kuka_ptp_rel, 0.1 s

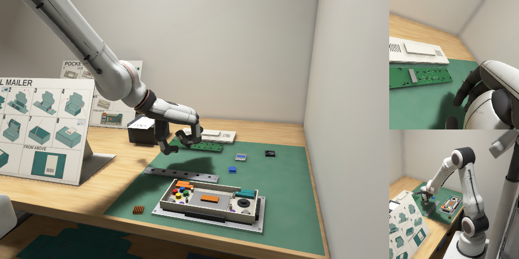R joints 35 21 124 59 -17 -37, 530 -369 846, 9 -10 -99, 60 -79 14, 9, tips 24 45 155, 25 89 157, 9 62 105, -14 57 94, -30 55 84. Torso joints 495. Base. Camera -175 -573 1199, 91 21 -36, 21 -98 -4

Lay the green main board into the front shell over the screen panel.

PTP_REL {A1 -1.57, A2 0.85, A3 -1.39, A4 8.28, A5 -2.28, A6 -3.99}
GRIP(9.0)
